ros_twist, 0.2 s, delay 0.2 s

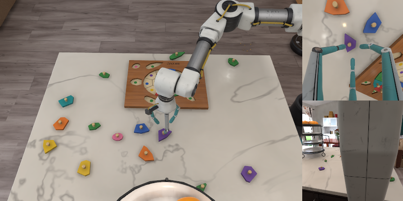R 217 -840 56, 0 1 -100, -100 -2 0, 50, tips 0 -31 200, 27 16 199, -27 16 199. Base. Camera 796 -926 1013, -60 3 -80, 5 100 0

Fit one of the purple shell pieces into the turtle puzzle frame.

twist: {linear: {x: 0.002, y: 0.000, z: -0.004}, angular: {x: 0.00, y: 0.00, z: 0.00}}
gripper: {position: 0.050}
thumb: {thumb_x: 0.000, thumb_y: 0.000, thumb_z: 0.000}
index: {index_x: 0.000, index_y: 0.000, index_z: 0.000}
middle: {middle_x: 0.000, middle_y: 0.000, middle_z: 0.000}
cmd_vel: {linear: {x: 0.000, y: 0.000}, angular: {z: 0.00}}
